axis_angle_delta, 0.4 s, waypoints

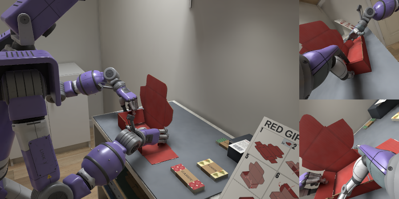R 513 -67 880, 27 93 -26, 93 -33 -19, 96, tips 15 -37 106, 22 130 107, 4 131 107, -13 131 104. L 515 104 870, 8 -25 -97, -29 92 -26, 13, tips 16 -29 124, 15 -69 125, 7 -43 71, -10 -41 63. Base. Camera 40 -938 1411, 45 81 -37, 88 -48 2

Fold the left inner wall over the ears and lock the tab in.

right position: -0.1 0.0 -0.6; rotation: -0.21 -0.98 0.01 0.8; thumb: -0.7 0.3 0.1; index: 0.0 0.0 0.0; middle: 0.1 0.0 0.0; ring: 0.0 0.0 0.0
left position: 0.0 0.1 -0.2; rotation: -0.90 -0.44 0.01 1.0; gripper: 0.0; thumb: 0.0 -0.7 -0.1; index: 0.1 1.1 -0.2; middle: 0.0 0.0 -0.1; ring: 0.0 0.0 0.0
base: 0.0 0.0 0.0
